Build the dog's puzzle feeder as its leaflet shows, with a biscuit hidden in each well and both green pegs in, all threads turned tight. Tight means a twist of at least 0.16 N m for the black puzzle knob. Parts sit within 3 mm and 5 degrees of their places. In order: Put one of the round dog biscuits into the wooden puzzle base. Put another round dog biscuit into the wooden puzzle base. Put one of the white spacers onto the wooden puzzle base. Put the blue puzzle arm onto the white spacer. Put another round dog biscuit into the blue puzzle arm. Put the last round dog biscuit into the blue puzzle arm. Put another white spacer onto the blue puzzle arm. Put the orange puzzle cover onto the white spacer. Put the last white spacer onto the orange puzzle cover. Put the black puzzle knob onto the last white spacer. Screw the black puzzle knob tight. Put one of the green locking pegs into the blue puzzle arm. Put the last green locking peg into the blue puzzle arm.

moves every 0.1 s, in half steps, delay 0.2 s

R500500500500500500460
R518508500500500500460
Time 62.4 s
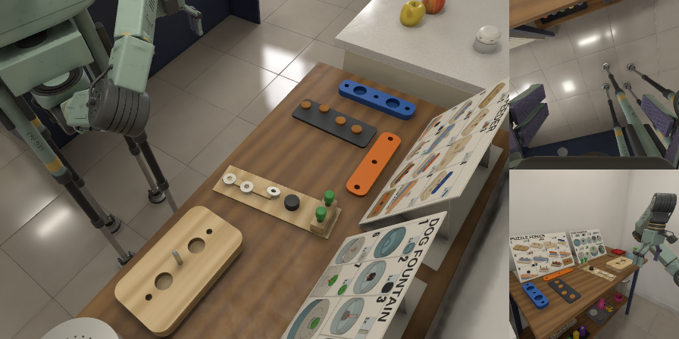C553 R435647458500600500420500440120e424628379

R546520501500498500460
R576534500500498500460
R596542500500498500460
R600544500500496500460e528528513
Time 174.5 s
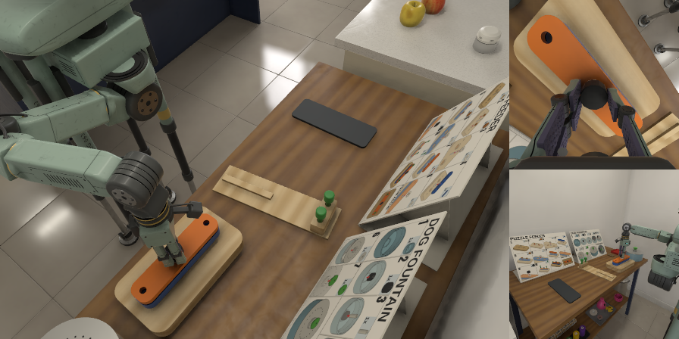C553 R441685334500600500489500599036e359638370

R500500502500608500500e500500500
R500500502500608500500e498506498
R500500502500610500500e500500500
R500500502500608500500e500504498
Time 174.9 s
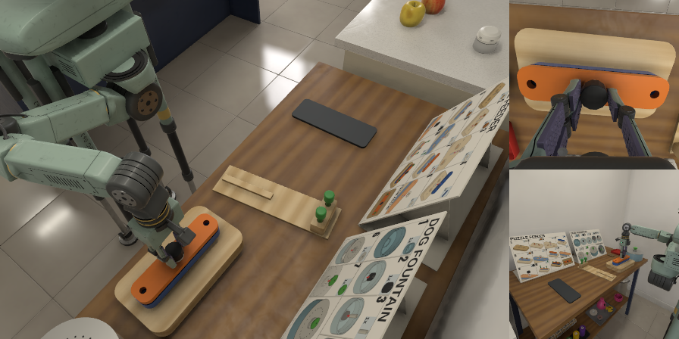C553 R441685334500600500563500577036e360638370

R500500502500608500500
R500500502500608500500e500502500
R500500502500606500500e500500500
R500500502500608500500e500508496
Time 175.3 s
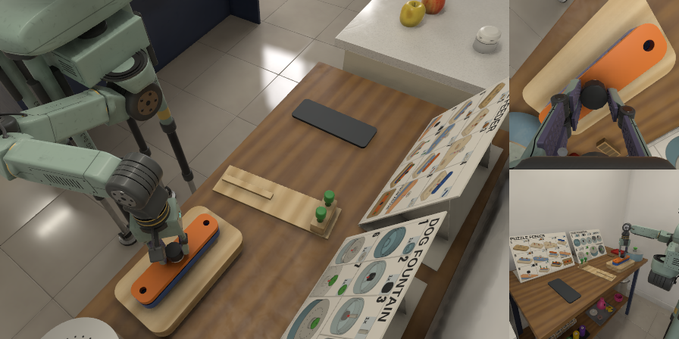C553 R441685334500600500600500508036e359638371

R500500502500606500500e500500500
R502500502500606500500e502508496
R500500502500610500500e502498500
R500500502500604500500e502496500
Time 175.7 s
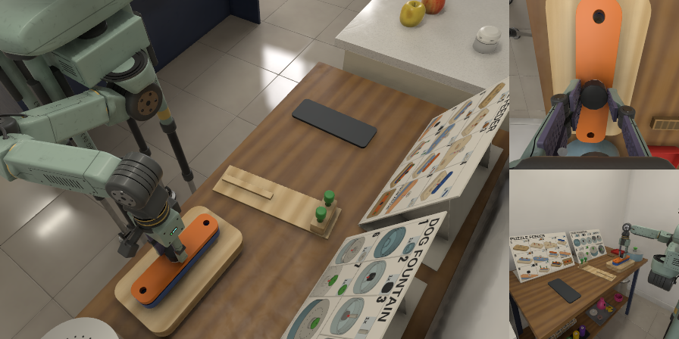C553 R441685334500600500576500435036e359638370

R500500502500578500500e500506496
R502500502500546500511
R502500502500522500500
hold
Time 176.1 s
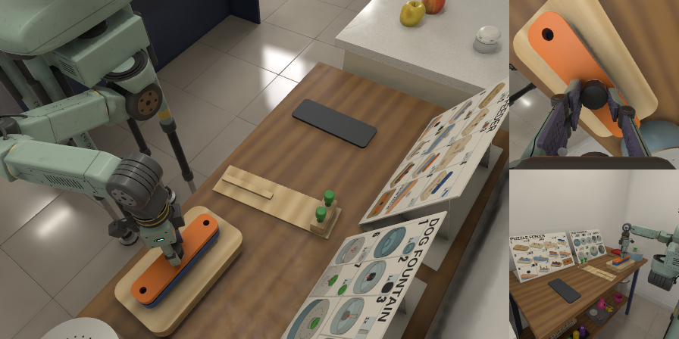C553 R441686334500600500522500402036e359639370

hold
R498500498500492500500
R500500500500456500500
R500500500500414500500e500536484
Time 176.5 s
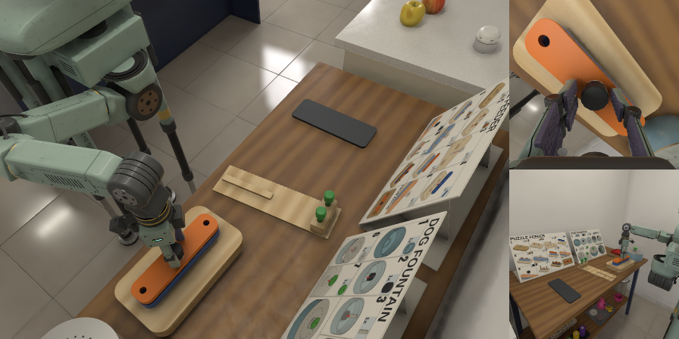C553 R441686334500600500516500401047e360638370

R502500500500392500500
R500500500500390500500
R500500500500388500500e502508496
R500502500500390500500
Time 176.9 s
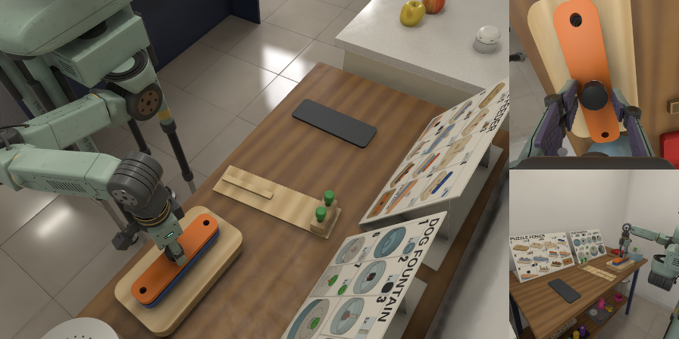C553 R441685334500600500571500429047e359644368

R500500500500390502500e502492502
R500500500500390502500
R500498500500388500500e500494502
R500500502502390500500e498496502
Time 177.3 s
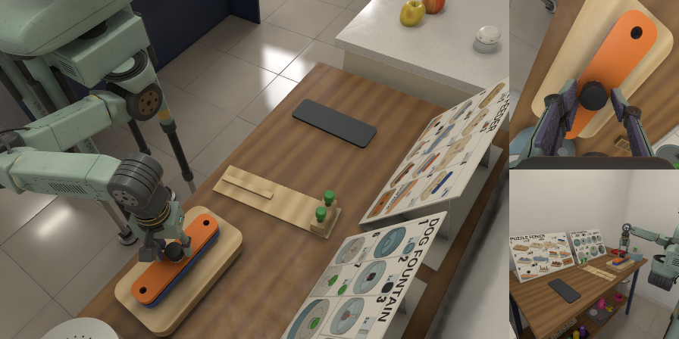C553 R441686334499600500600501504047e360646367

R500500502500390500500e502502498
R500502500500388500500e500500500
R500502500500388500500
R498498500500392500500e500496502
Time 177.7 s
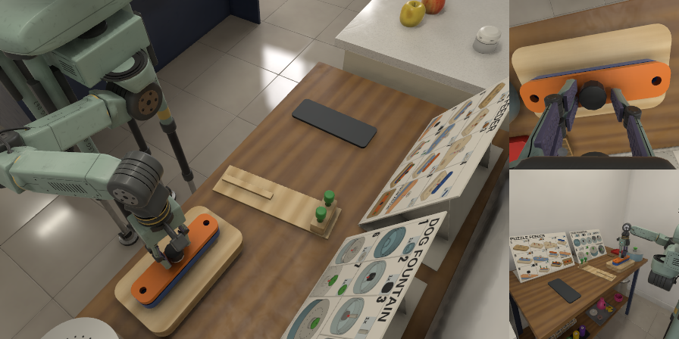C553 R441686334500600500565500576047e360646367

R500500500500388500500e498498502
R500498500500388500500e498488506
R500500500502390500500e500500500
R498500500500388500500e500500500
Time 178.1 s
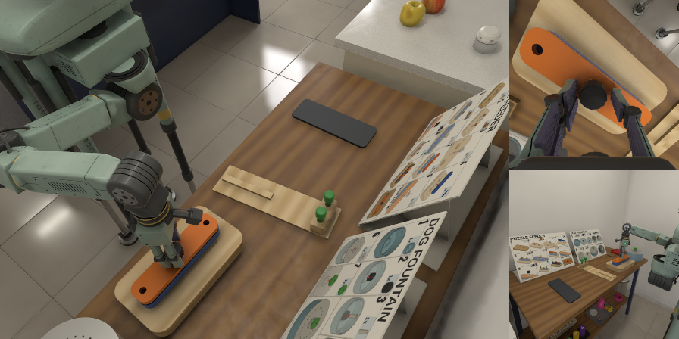C553 R441685334500600500490500600047e359646367

R500500500500388500500e500500500
R500500500500388500500e502502498
R500500500500390500500e500498500
R500500498500390500500
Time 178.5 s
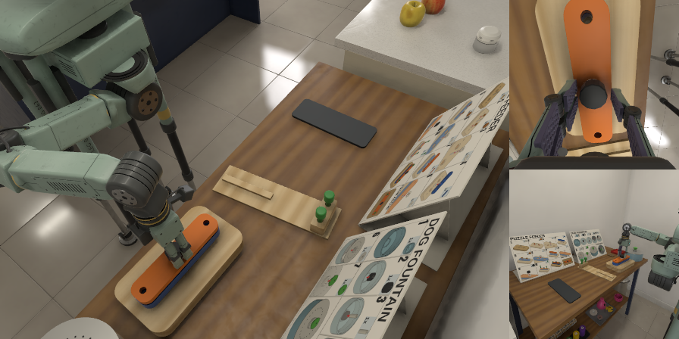C553 R441685334500600500420500560047e359646367

R500500500500390500500e500496502
R500502500500390500500e500496502
R498500500500390502500e500494502
R500500498500398500482e502498500
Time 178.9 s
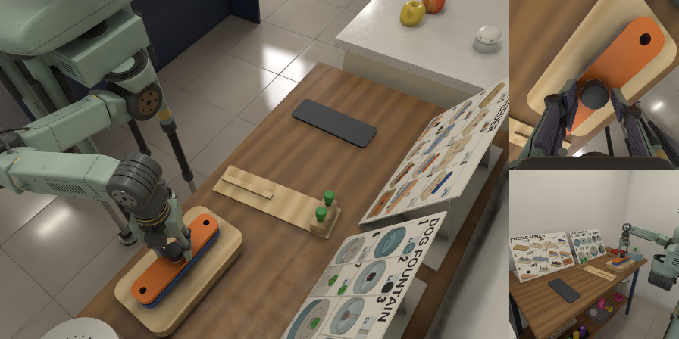C553 R441686334500600500402500483047e359646367

R500500498500430500500
R500500500500466500500
hold
hold
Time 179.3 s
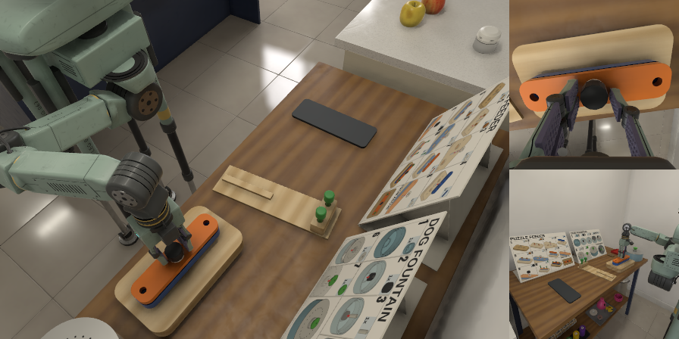C553 R441686334500600500430500429041e360646367

R502500502500500500500
R502500502500500500492
hold
hold
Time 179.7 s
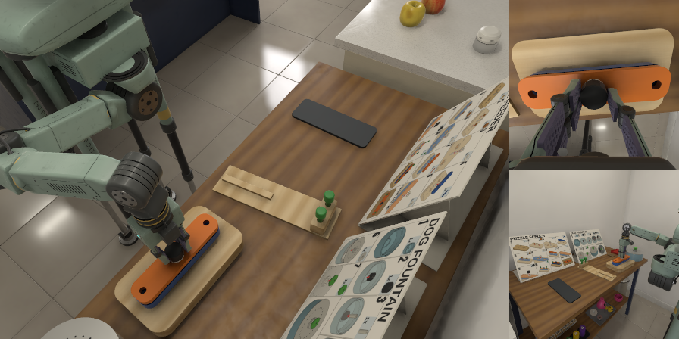C553 R441686334500600500432500427036e360647367

R500500502500542500500
R500500502500584500500
R502500502500604500500e498460518
R502500502500606500500
R500500502500604500500e498480510
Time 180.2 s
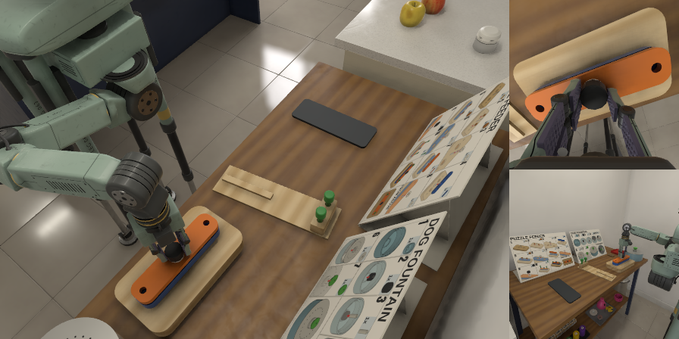C553 R441686334500600500409500458036e359644368

R500500502500604500500e498494504
R500500502500604500500e500492504
R500500502500604500500e500500500
R500500502500604500500
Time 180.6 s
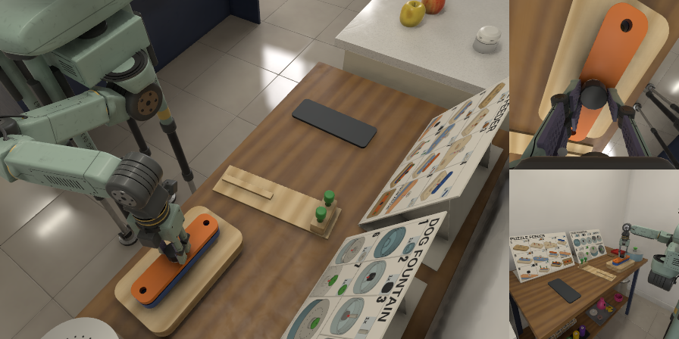C553 R441686334500600500405500532036e359639370

R500500502500602500500e500502500
R500500502500604500500e500500500
R500500502500604500500e500508496
R500500502500606500500e500500500
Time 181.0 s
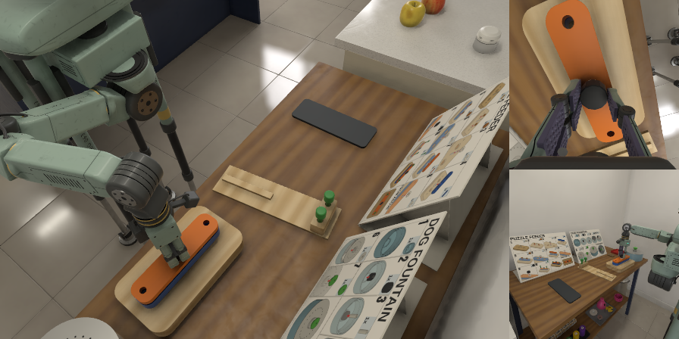C553 R441686334500600500453500589036e359638370

R500500502500602500500e500500500
R500500502500604500500e500498500
R500500502500604500500e500504498
R500500502500604500500e500502500
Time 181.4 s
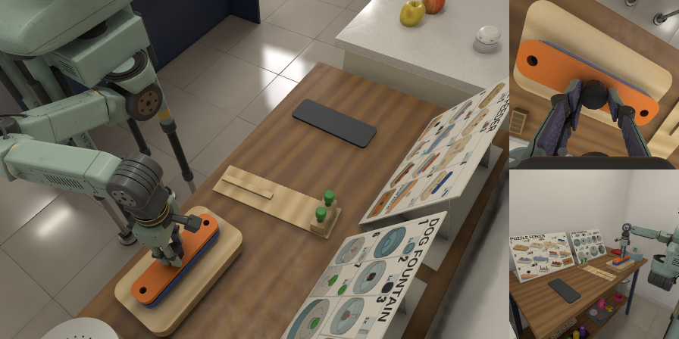C553 R441686334500600500528500596036e359638370

R500500502500602500500e500496502
R500500502500602500500e500502498
R500500502500602500500e500498500
R500500504500592500500e500508496
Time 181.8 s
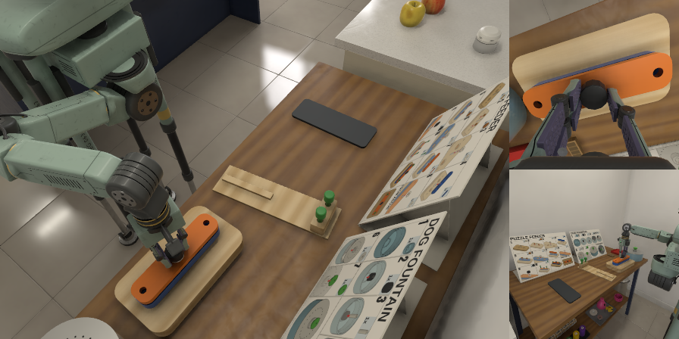C553 R441686334500600500587500550036e359638370

R500500504500580500500
R500500504502566500500
R500500504502558500500e502488506
R500500504502548500500e502506496
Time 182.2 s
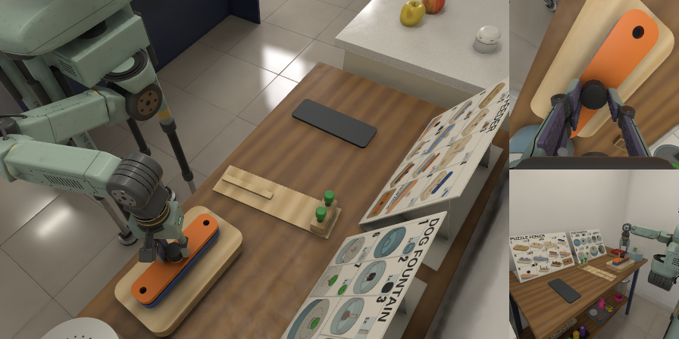C553 R441686334500600499599500488036e359639370

R502500504502540500500e500518492
R502500504502534500500
R502500502502530500500
R500500502500526500500
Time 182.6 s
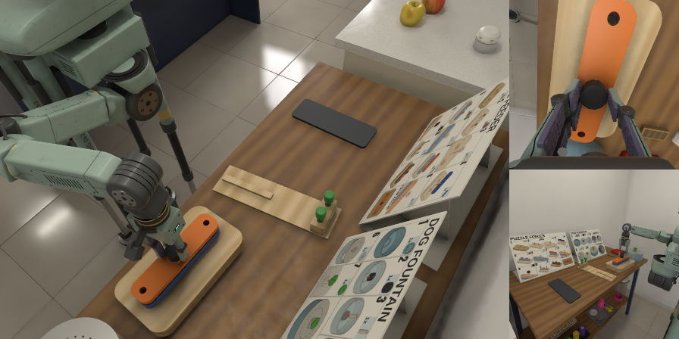C553 R441686334500600500590500457036e359639370

R500500504500522500500
hold
hold
R502500502502502500500
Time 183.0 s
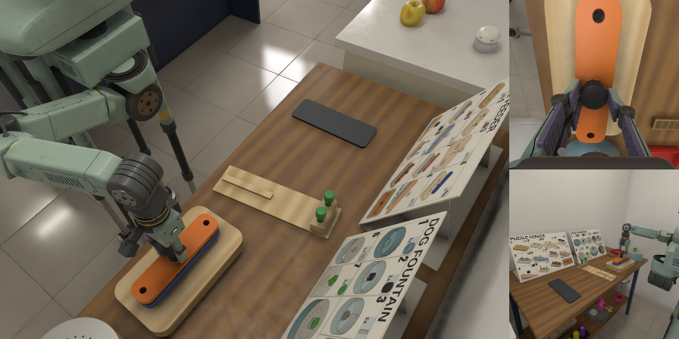C553 R441686334500600499582500442036e359637371

hold
hold
R500500500500500500500
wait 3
R500500500500500500511
hold
hold
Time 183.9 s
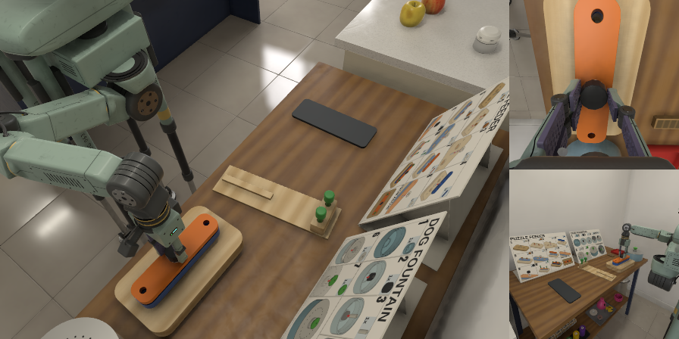C553 R441686334500600499581500442036e359637371

hold
hold
hold
R500472502502502500500e506512490
R502442504502502500491e510508490
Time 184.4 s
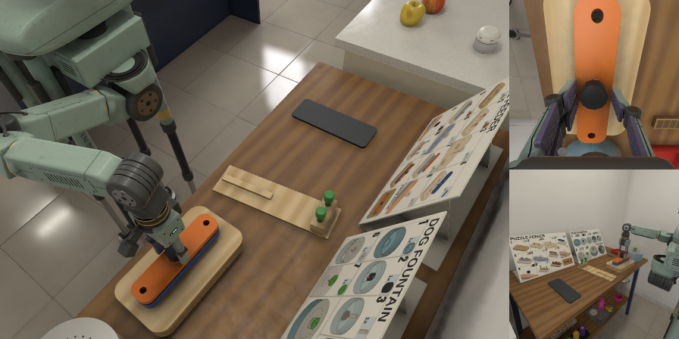C553 R441686334500600499581500442047e359637371

R514420506e524494489
R530418509e540490483
R560438517e559486475
R585470524e571482476
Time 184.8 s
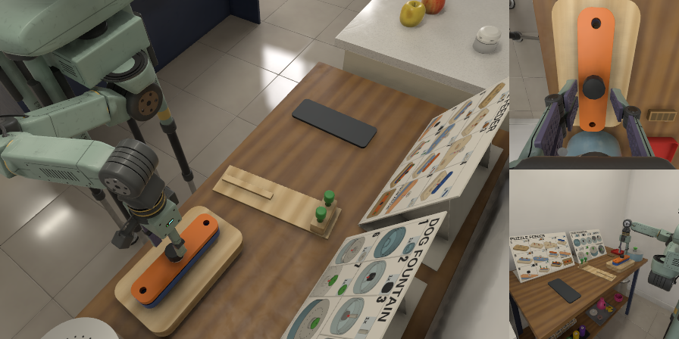C553 R442676335500600500581500441044e362638369

R597494528e577482478
R599506530
R599510530
R597510530
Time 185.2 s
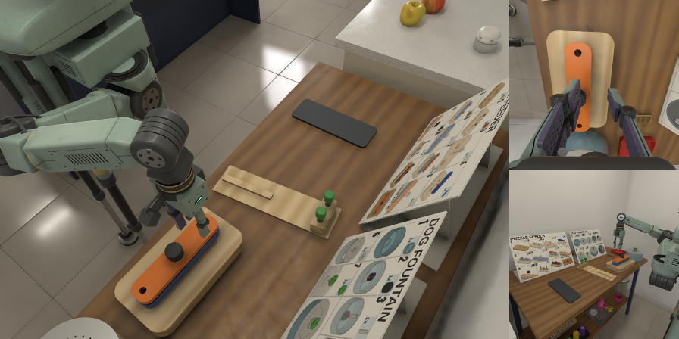C553 R458667339500600500581501441038e376634364

R601510530
R597508528
R599508530
R599510530
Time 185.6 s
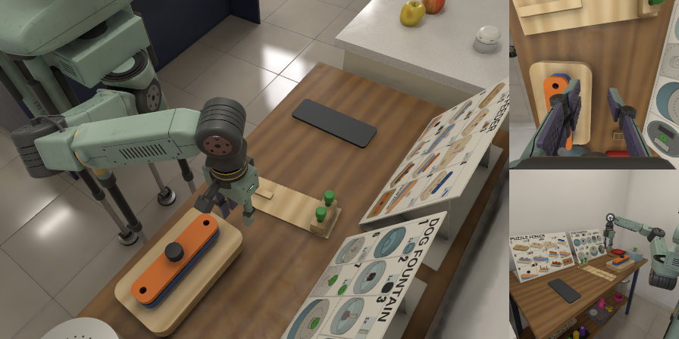C553 R479669345499600501581501441038e394632361

R601510530
R601510528
R597516528
R589524526
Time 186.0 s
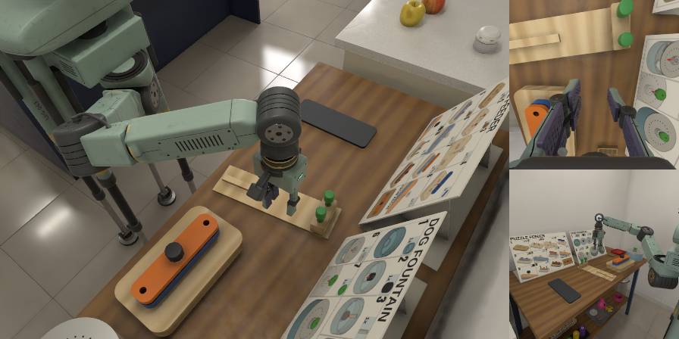C553 R501671352499600501581501441038e414632361

R562538517498500498500
R532546509
R512534502
hold
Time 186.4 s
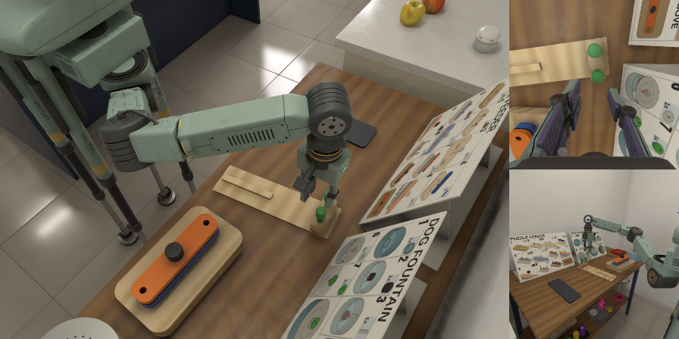C553 R519676357499600501581501441038e431634364

hold
hold
R498524500
R496546500e492526486
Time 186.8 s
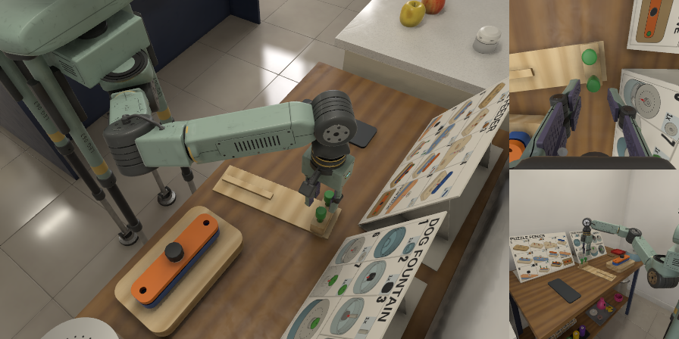C553 R520680357500600500581500441038e432636363

R498552500
R500542500
R500524500
hold
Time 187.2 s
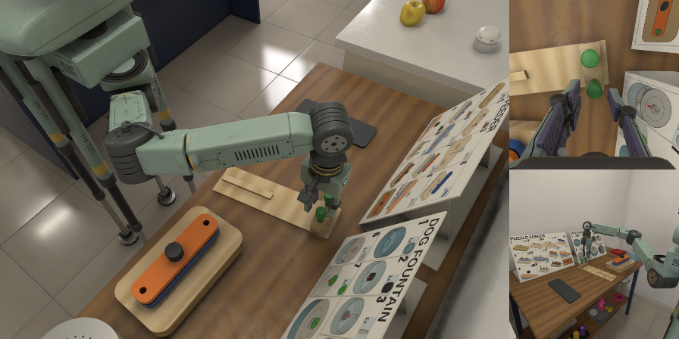C553 R520688357500600500581500441038e431640361

hold
R500500500500500500479
hold
hold
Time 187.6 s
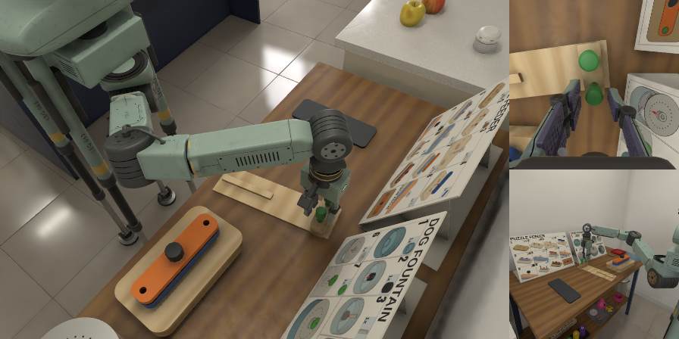C553 R520691357500600500581500441038e430641360

hold
hold
hold
hold
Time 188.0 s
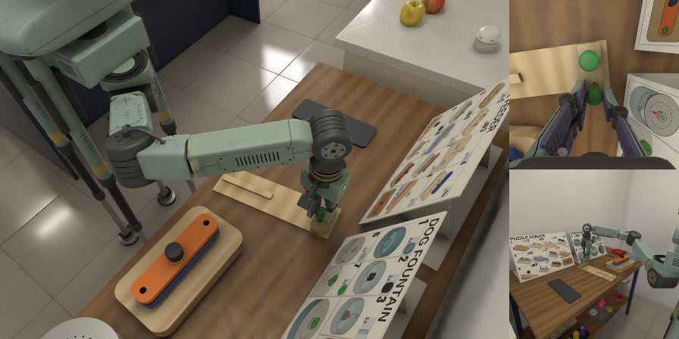C553 R520691357500600500581500441023e430641360

hold
R500468500
R498434500
R496406500500498500500
R488398500500494500500
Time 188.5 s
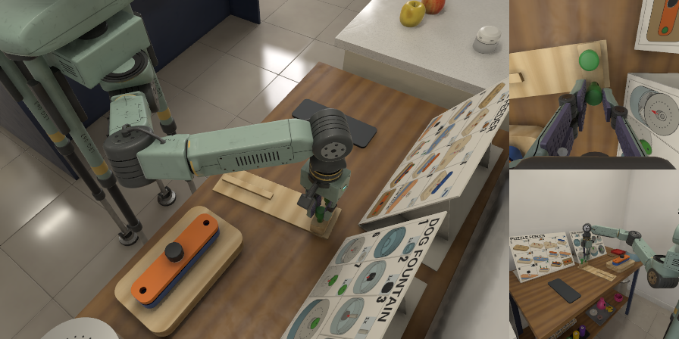C553 R520689357500600500581500441022e431640361

R460412497500480500500
R428440494500464500500
R404474492500452500500
R392498492502446502500
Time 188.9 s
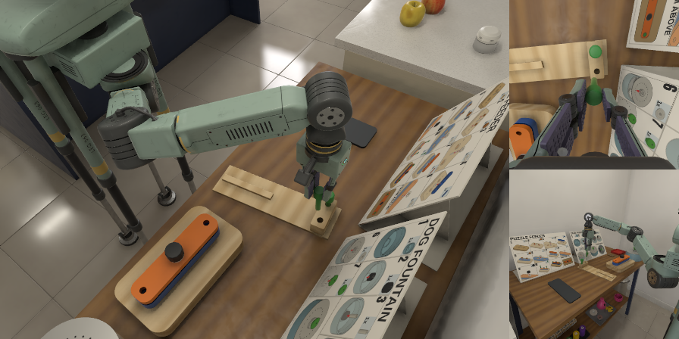C553 R516669357500600500585500447022e429632364

R388512492502444502500
R388514492502444502500e398532478
R388514492500444502500e400538484
R388516492500442502500
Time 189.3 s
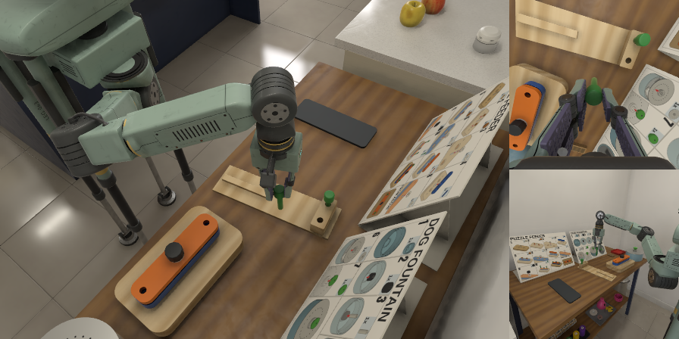C553 R494666356501600500598499482022e408632360

R386516491502442502500e396528506
R390514492502446502500e398514518
R406512494502454502500e411508522
R432510496500464502500e433496525
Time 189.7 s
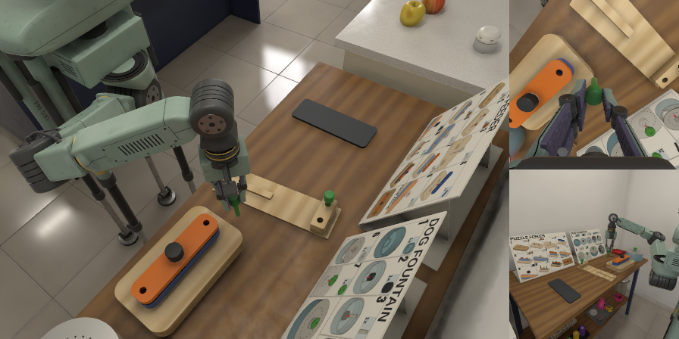C553 R471669354501600499597499523022e386640359

R464506497500480502500e464490519
R488502500e488494508
Re496498502
hold
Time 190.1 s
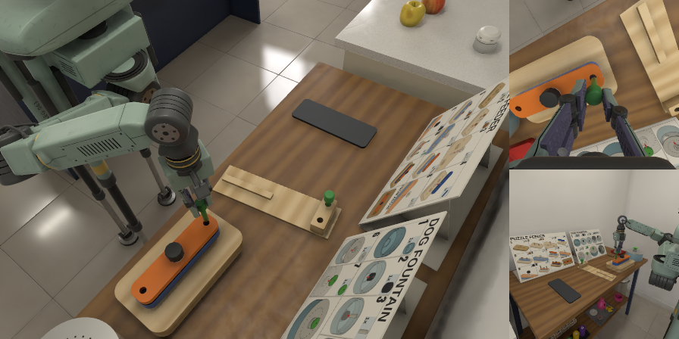C553 R456671353501600500588500548022e371639364

R500502500
R500514498
R500526498
R500530498
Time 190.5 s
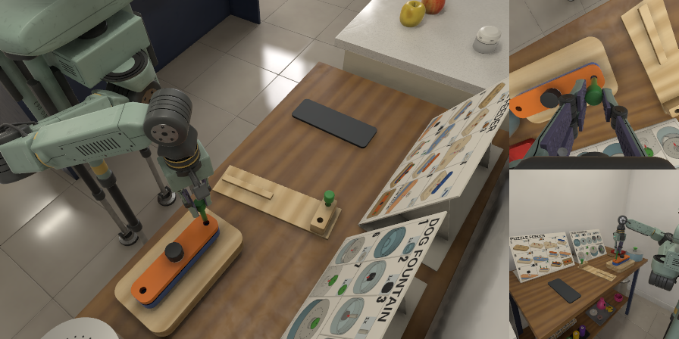C553 R456671353500600500588500548022e371639364

R500532500
R500540500
R500546500
R500546500
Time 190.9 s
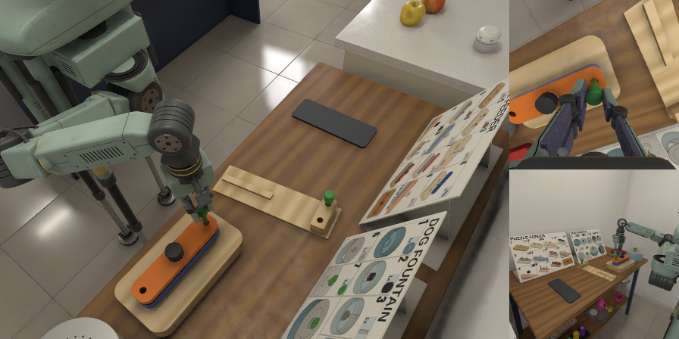C553 R456677353500600500588500548022e370642363

R500536500
R500522500
R500510500500500500511
hold
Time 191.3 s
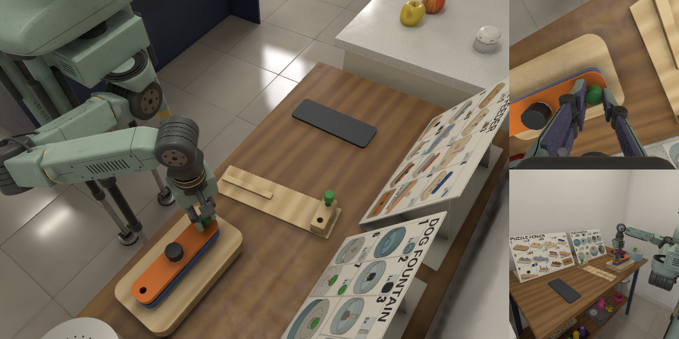C553 R456686353500600500588500548022e368646362

hold
hold
hold
hold
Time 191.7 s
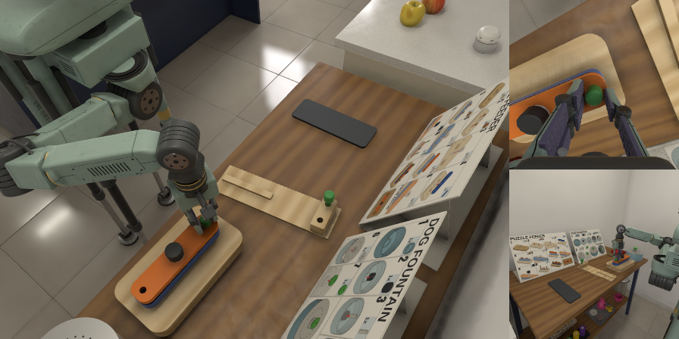C553 R456688353500600500588500548033e368647362

R500472500
R502442500
R510420502
R522414504500498500505
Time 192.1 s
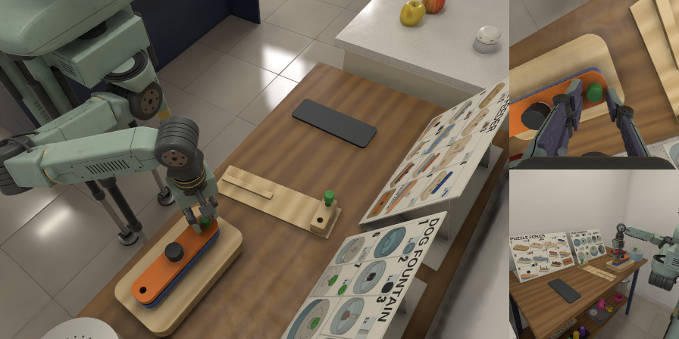C553 R456684353500600500588500548033e368646362

R554444511
R584476518
R600502522
R601510524
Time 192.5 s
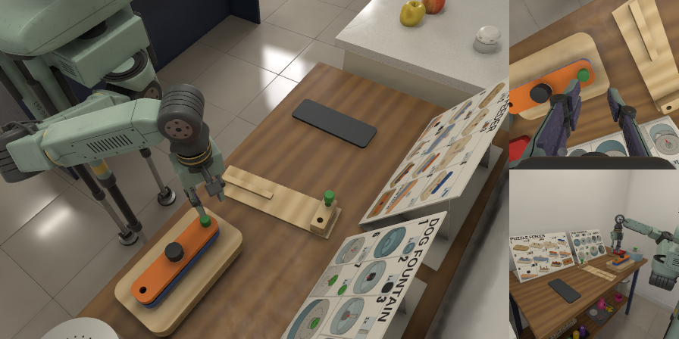C553 R463670354500600500587500549038e376637363

R599514524
R600514522
R602514522
R602514522
